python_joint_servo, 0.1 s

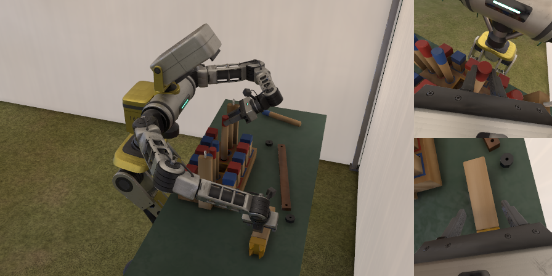R joints 100 56 -119 70 -46 70 -89, 507 -323 73, 1 50 -87, 100 -2 0, 77. L joints 93 29 -86 96 -27 95 -87, 278 29 246, -81 -29 -50, -34 94 0, 27. Torso joints 277. Base. Camera 641 -1367 1162, -25 78 -57, 95 30 0
right.servo_j([1.754, 0.976, -2.081, 1.223, -0.795, 1.213, -1.549])
right.gripper.move(0.077)
left.servo_j([1.614, 0.502, -1.497, 1.680, -0.471, 1.653, -1.517])
left.gripper.move(0.027)
torso.move(0.277)
base.move(0.000, 0.000, 0.000)

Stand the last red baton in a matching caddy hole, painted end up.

right.servo_j([1.691, 0.962, -2.074, 1.200, -0.791, 1.172, -1.582])
left.servo_j([1.583, 0.505, -1.509, 1.685, -0.502, 1.641, -1.537])
left.gripper.move(0.016)
